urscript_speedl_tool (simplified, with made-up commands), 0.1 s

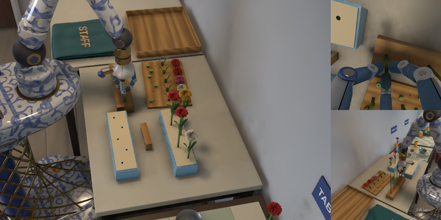R -115 1117 1188, 0 100 0, 4 0 100, 10, tips 0 -13 146, 12 7 146, -11 6 146. Base. Camera 1225, 3 72 70, 100 -4 0

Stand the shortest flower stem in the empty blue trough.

speedl(in_tool([0.001, 0.000, 0.005, 0.00, 0.00, 0.00]), a=5)
rq_move(248)
set_thumb([0.000, 0.018, 0.003])
set_index([-0.021, -0.009, 0.002])
set_middle([0.020, -0.013, 0.001])
set_base([0.000, 0.000, 0.00])
